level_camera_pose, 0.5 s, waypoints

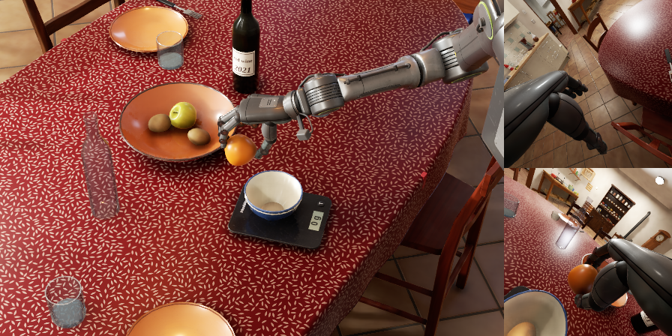R -10 1314 1416, -31 95 7, -93 -32 20, 63, tips 18 14 148, 28 95 149, 8 94 149, -12 51 67, -26 50 60. L -48 1218 538, 0 100 0, 97 0 24, 114, tips 18 13 147, 25 -124 148, 5 -124 149, -15 -125 145, -33 -123 122. Camera 1482, 1 70 72, 100 -1 0
R497828604469595507407468520063t500500500i500500500m500500500r500500500l500500500 L488805384500600500597500524114t500500500i500500500m500500500r500500500l500500500

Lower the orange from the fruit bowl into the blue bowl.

R514832588469595504406469514049t501517498i499491499m500491498r500499500l501500500
